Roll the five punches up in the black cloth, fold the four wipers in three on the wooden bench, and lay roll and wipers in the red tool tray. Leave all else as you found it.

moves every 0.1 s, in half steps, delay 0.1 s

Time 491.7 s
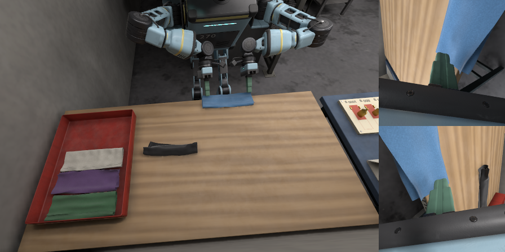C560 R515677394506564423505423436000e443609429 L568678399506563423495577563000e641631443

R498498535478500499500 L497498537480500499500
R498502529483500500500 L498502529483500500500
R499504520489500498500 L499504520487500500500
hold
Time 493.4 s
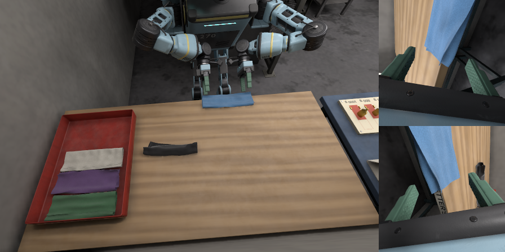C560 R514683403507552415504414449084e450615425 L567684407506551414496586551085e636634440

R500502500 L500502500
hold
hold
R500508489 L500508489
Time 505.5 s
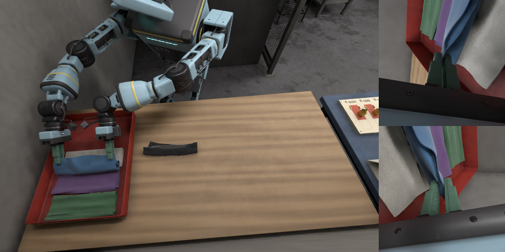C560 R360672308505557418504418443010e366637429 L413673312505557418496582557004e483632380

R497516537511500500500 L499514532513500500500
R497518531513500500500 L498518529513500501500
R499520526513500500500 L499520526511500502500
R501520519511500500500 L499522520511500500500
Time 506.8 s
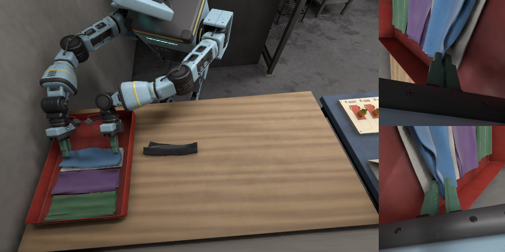C560 R359680319504569428504428431010e358635435 L413682322504569428496572569004e485634379

R499498513500506500500e488486509 L500500500500506500500
R499500513500506500500e489488510 L498500501500506500500
hold
R501500502
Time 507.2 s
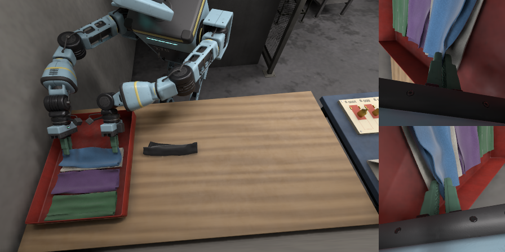C560 R359681322501569428501428431010e356631437 L413682322501569428499572569004e487634378

hold
hold
R500498500500500500515 L500498500500500500521
R500496500 L500496500
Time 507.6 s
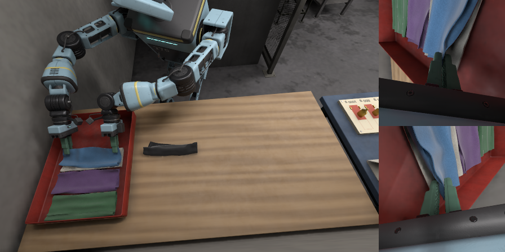C560 R359681322501569428500428431010e356631437 L413682322500569428499572569005e487634378

R500494500 L500496500
L500496500
R500498500
hold
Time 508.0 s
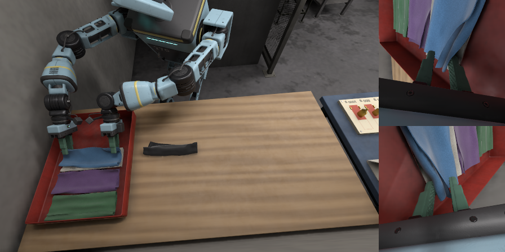C560 R359680322501569428500428431025e356631437 L413681322500569428499572569025e487634378

hold
R498498518 L500498517
R497494533 L498494535
R496486540500498500500 L498484546500498500500
R497476537500496500500 L498476546500496500500
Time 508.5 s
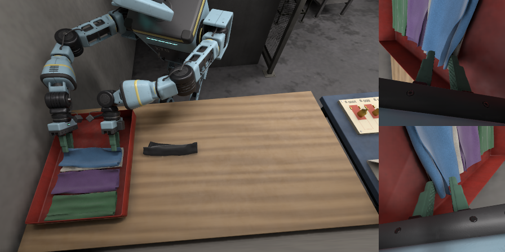C560 R359679325500569428500428431025e353629441 L412680326500569428499572569025e488633377

R498462529500494500500 L497462537500494500500
R500448517500494500500 L498450529502494499500
R500442506502494499500 L500442517502494499500
R503442497 L500442506500496500500
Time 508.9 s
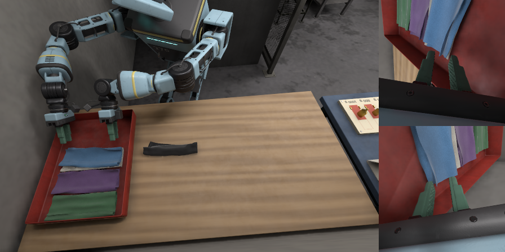C560 R358671332503569428503428431025e348624447 L412672334503569428497572569025e487628378

R504448492500496500500 L501446497500496500500
R505454490 L504454494
R502464489 L504464492
R502472489 L505474490
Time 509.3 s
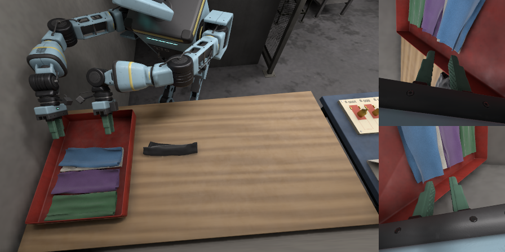C560 R359659331505569428505428431025e349621446 L412661334505570428495572569025e486622379

R502484493 L502486493
hold
hold
L500500500
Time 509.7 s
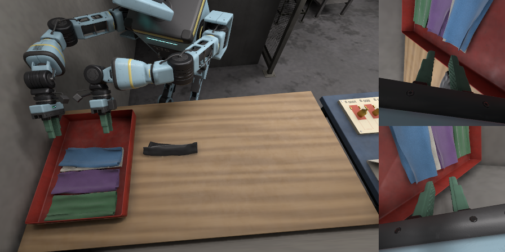C560 R360655329505569428505428431025e350620445 L413657333505570428495572569025e486620380

B500500501
B503502510
B508505525
B514508542
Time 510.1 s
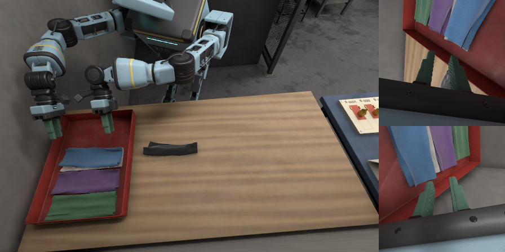C560 R363655326507569428506428431025e351620443 L416656331507569428494572569025e488620379

B519510555
B521512563
B521512564
B520512560
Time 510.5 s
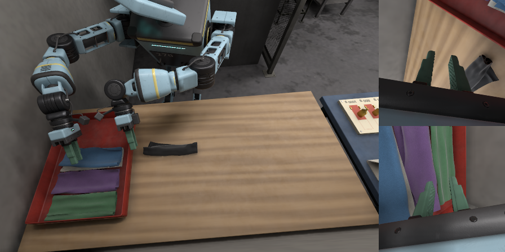C560 R394656299519569431518428433025e361620416 L446657313519570431482572567025e507620374

B517510550
B511507536
B505503518
hold
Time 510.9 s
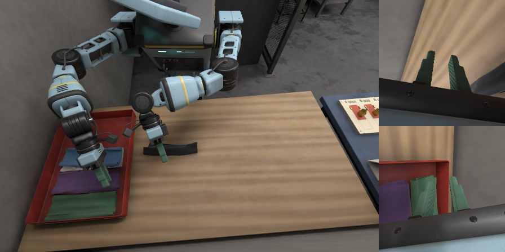C560 R424656282528570434527428436025e376620390 L473657303528570434473572564025e526620371

hold
hold
hold
hold
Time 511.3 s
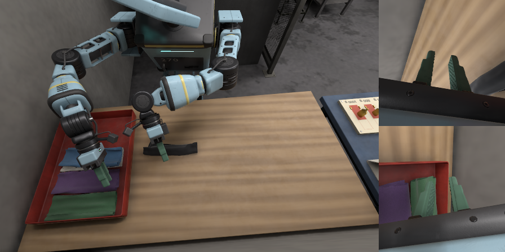C560 R423655283528569434527428436025e377620390 L472657304528570434473572564025e527620372

hold
hold
R505500513505504502540 L508500505505504502540
R512500526512508504540 L517502511512508504540
R519500540517512506539 L528502517517512506540
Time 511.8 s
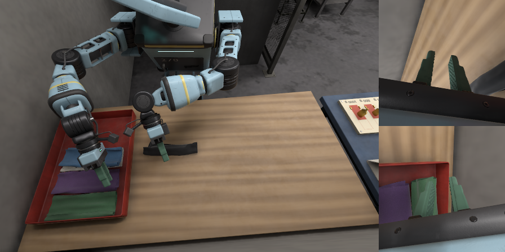C560 R423656284527571434527429435027e377619390 L472657304527571435473571566027e528620371

R524504549522514509500 L530502523522514509500
R523504551524516508500 L532504524524516508500
R523504551524516508500 L531506525524514508500
R523508551526514507500 L531508525526512507500
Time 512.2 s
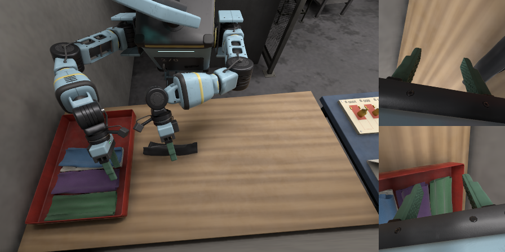C560 R428656293517581444523441422066e379613390 L479657309516581444477558578067e540620370

R525510550528512507500 L529508528527512505500
R524510549527510505500 L527508528527512505500
R524512547527510505500 L527512528527510505500
R526518546527510505500 L527518528527510505500
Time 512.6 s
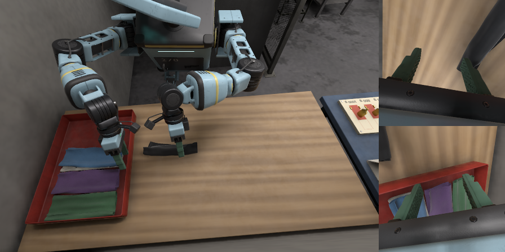C560 R433658305508591460517459410066e384609389 L485659315508592460483540590067e549622370

R525524544527510505500e534494488 L527526528527510505500
R523534545529508504500 L526534529527508503500
R522538543529508502500 L523540528529508502500
R521540539527506503500 L522540526527506503500
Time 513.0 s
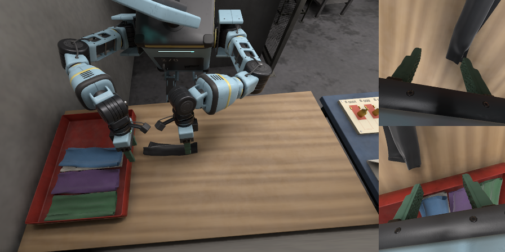C560 R439663315502598480512480403066e391608387 L491665321502598480488521597067e555626370

R519538534522504502500 L519538523522504502500
R516530526518504502500 L513530519517504500500
R509522520513504501500 L509522514513502500500
R503512509 L505510509
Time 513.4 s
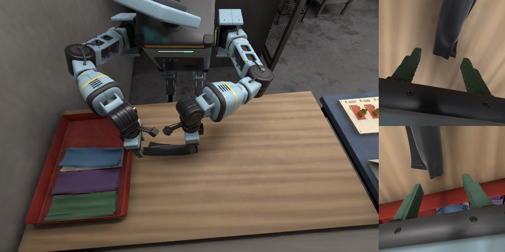C560 R443671322500600497508497400066e395612384 L495672326500600497492503600067e558631370

L503504501503500501500
L500500500
R500500500
hold
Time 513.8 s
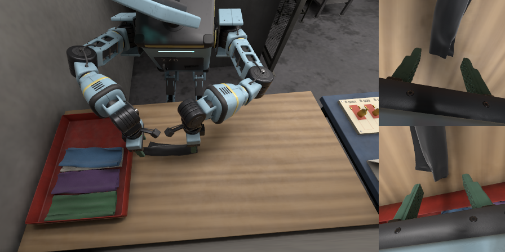C560 R443673323500600500507500400066e396613383 L496674327500600500493500600067e559632370

hold
L498500501
hold
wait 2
R501508502 L500510500
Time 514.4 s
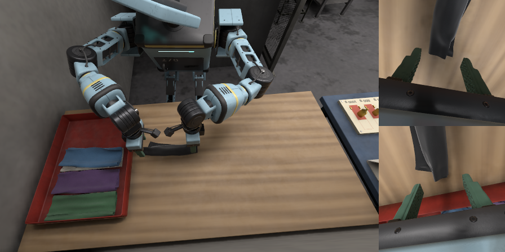C560 R443673323500600500507500400066e396613383 L496674327500600500493500600067e559632370

R501518502 L500520500
R501530502 L499528498
R501534504 L501532497
R501536504 L500536500
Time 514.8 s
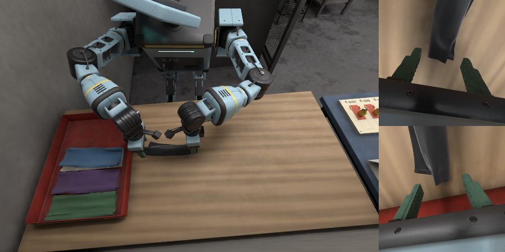C560 R444677324500600500507500400066e395614383 L496678327500600500492500600067e559634370

R503536503 L501536502
R503536503 L500536500
R501534504 L500534500
R501526504 L500528500
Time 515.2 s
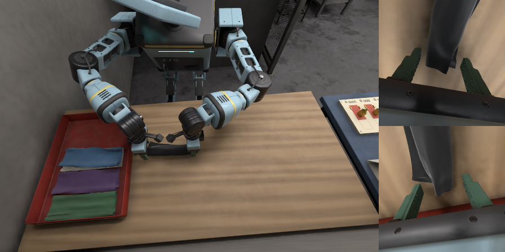C560 R444685324500600500507500400066e395618382 L496687327500600500493500600067e559638370

R501518502 L502518499
hold
L500504500
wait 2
R500504500500500500495 L500504500499500498495
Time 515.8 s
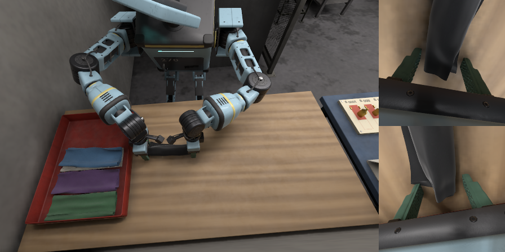C560 R444688325500600500507500400066e395620382 L496689327500600500492500600066e559640370

hold
R499504498500500500495 L501504497498500501495
hold
R499504498500500500495 L500504496498500501495
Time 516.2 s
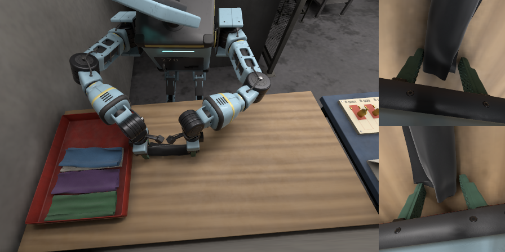C560 R444688325500600500507500400056e395620382 L496689328500600500493500600058e559640370

hold
R499504498498500501495 L500504496500500500495
hold
R499504498500500500495 L501504497497500499495
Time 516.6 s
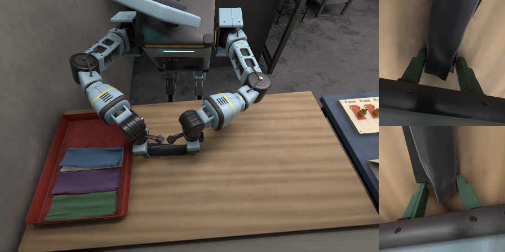C560 R444688325500600500507500400047e395620382 L496689328500600501493499600049e559640370

hold
R501504497500500500495 L500504496500500500495
hold
R499504498498500501495 L500504496498500501495
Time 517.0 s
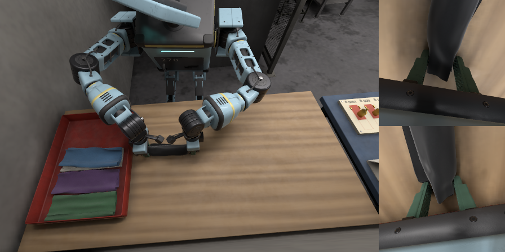C560 R444688325500600500507500400038e395620382 L496689328500600500493500600040e559640370

R499504498
R499504498500500500495 L501504497500500500495
hold
R499504498500500500495 L500504496498500501495
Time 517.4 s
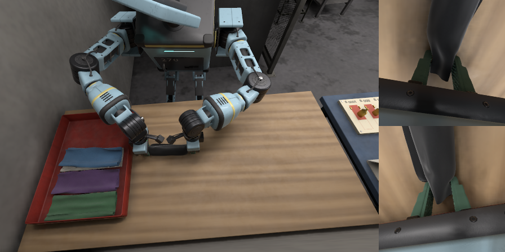C560 R444688325500600500507500400028e395620382 L496689328500600501493499600032e559640370

hold
R499504498500500500495 L501504497500500500495
hold
R499504498500500500495 L501504497497500499495
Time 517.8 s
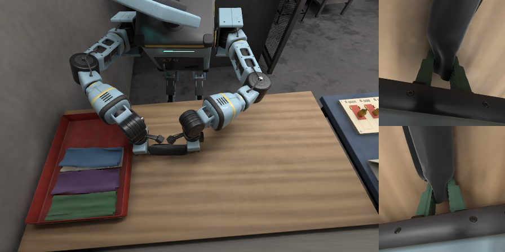C560 R444688325500600500508500400019e395620382 L496689328500600501493499600024e559640370

hold
R499504498500500500495 L501504497500500500495
hold
R499504498500500500497 L500504496500500500495
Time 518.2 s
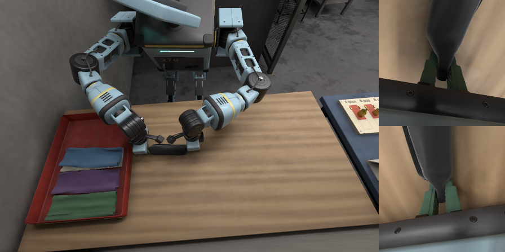C560 R444688325500600500508500400011e395620382 L496689328500600500493500600016e559640370

hold
R500504500500500500497 L501504497498500501497
hold
R499504498 L501504497500500500497
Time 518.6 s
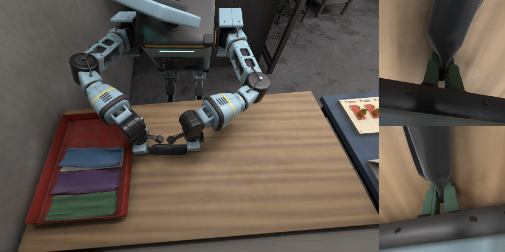C560 R444688325500600500508500400008e394620382 L496689328500600500493500600010e560640370

hold
hold
hold
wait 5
R499500498 L501500497
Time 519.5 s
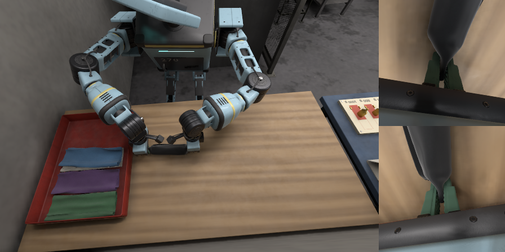C560 R444688325501600500508500400008e394620382 L496689328500600501492499600009e559640370

R499496498 L501494497
R500488500 L499488498
R500482500 L500482500
R498480501e501482504 L501480502
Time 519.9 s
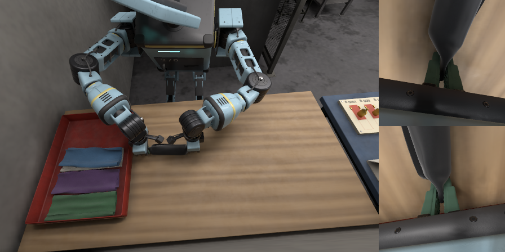C560 R444687325500600500508500400008e394620382 L496688327500600500492500600008e559639370

R500480500 L500480500
R500480500 L500480500
R500480500 L500480500
R498482501 L500480500
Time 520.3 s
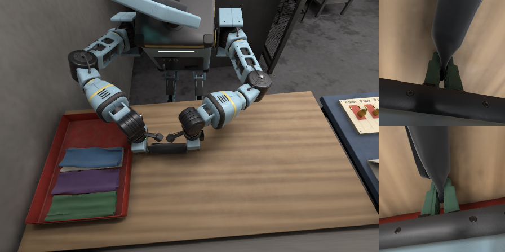C560 R444683325500600500508500400008e395617383 L496684327500600500493500600008e559637370

R500484500 L501484502
R500488500 L501488502
R500492500 L500490500
hold
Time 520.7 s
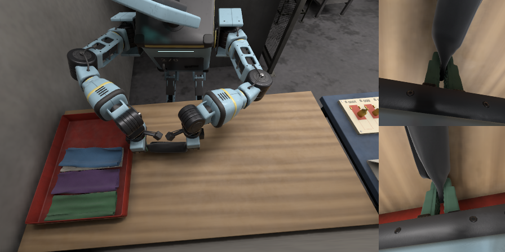C560 R444680325500600500508500400008e395615383 L496681327500600500493500600008e559636370

R498496501
hold
R500498500
hold
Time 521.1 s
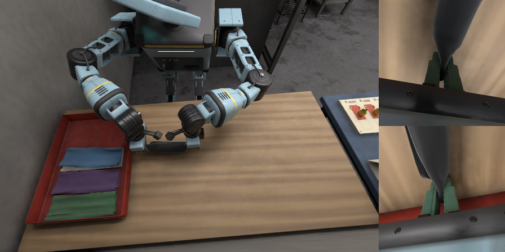C560 R444679325500600500508500400008e395615383 L496681327500600500493500600008e559636370

hold
hold
hold
hold
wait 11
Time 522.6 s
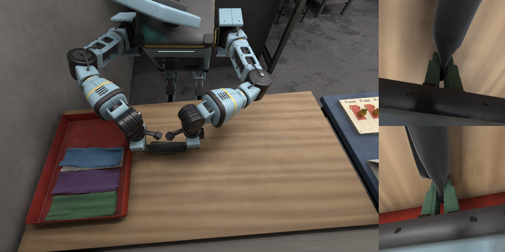C560 R444679325500600500508500400008e395615383 L496681327500600500493500600008e559636370

hold
hold
hold
hold
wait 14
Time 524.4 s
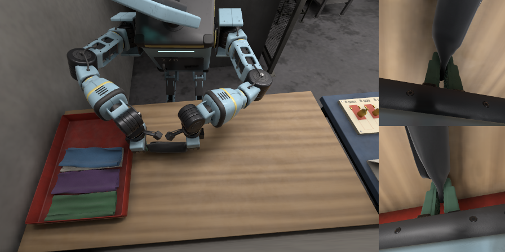C560 R444679325500600500508500400008e395615383 L496681327500600500493500600008e559636370

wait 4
R500490500 L501490502
R500482500 L501482502
R501474502 L501472502
R501468502 L501468502
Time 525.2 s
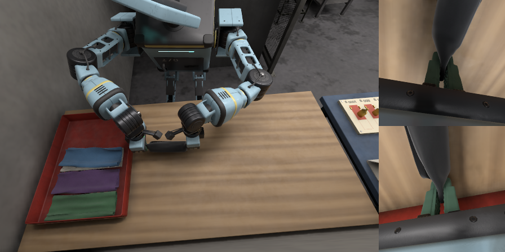C560 R444678325500600500508500400008e395614383 L496679327500600500493500600008e559635370

R498464501 L499466503
R498466501 L499464503
R500466500 L501464502
R500466500 L501466504
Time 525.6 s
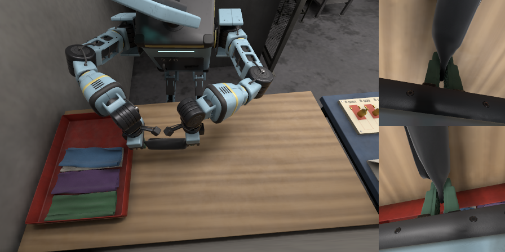C560 R444671325500600500508500400008e395612384 L496672328500600500493500600008e558631370

R500466500 L501466504
R500466500 L501466502
R500468500 L501470502e499476503
R500474500 L499472503e499470503
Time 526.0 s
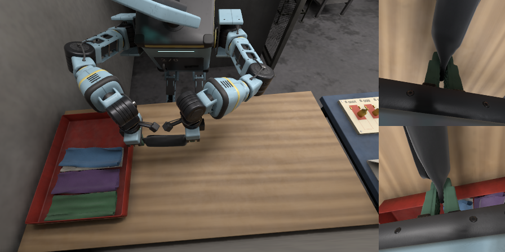C560 R444664325500600500508500400008e396609385 L496665328500600500493500600008e558628370

R501480502 L501478502e501478504
R500484500e501496502 L501484502e501482504
R500490500e503490503
Re503494501 L500496500
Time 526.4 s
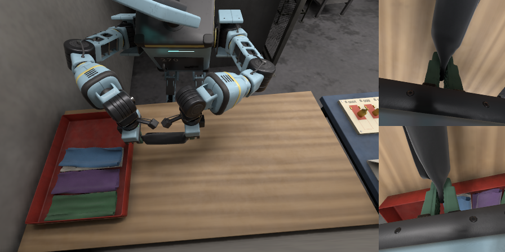C560 R444659325501600500508500400008e397607385 L496660328500600500493500600008e558623371

hold
hold
hold
hold
